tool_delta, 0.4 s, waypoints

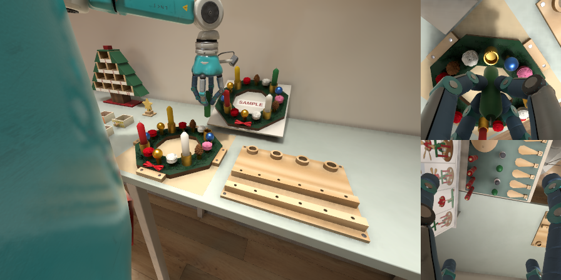R 512 -92 -59, 0 100 0, -55 0 83, 126, tips 0 -73 123, 72 0 123, 0 72 123, -72 0 123. L -10 174 519, 0 100 0, 96 0 -30, 14, tips 0 14 122, 14 0 122, 0 -13 122, -14 0 122. Base. Head 57 31. Camera 314, 0 51 86, 100 0 0

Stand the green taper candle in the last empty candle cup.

R500500500t500500500i500500500m500500500 L501501515500500500486t500489494i483500490m500517490r517500490 B500500500 E500500
